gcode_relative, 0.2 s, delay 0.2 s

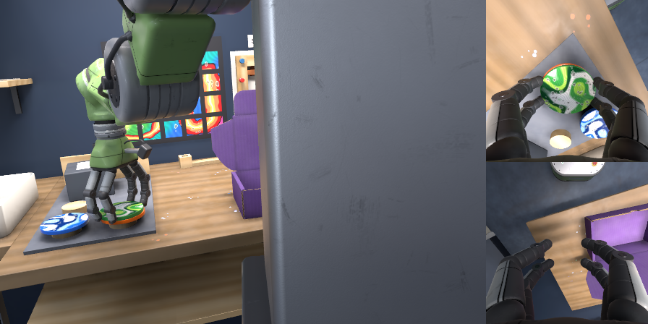R 486 -153 169, 7 7 -99, -1 100 7, 44, tips 18 -30 146, 18 30 146, -18 30 146, -18 -30 146. L 420 399 44, 0 0 -100, -90 43 0, 74, tips 19 47 147, 18 -44 147, -18 -44 147, -18 48 146. Base. Camera -301 132 320, 97 1 -26, 0 -100 -6

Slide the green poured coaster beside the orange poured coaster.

T1 G91 G1 X0.0 Y0.0 Z0.0 A0.0 B0.0 C0.0 S44.4
T2 G91 G1 X0.0 Y0.0 Z0.0 A0.0 B0.0 C0.0 S57.0
T2 M100 (thumb) 0.3 9.6 0.9
T2 M100 (index) 0.0 -17.8 3.9
T2 M100 (middle) 0.0 -17.9 3.9
T2 M100 (ring) 0.0 21.9 4.0
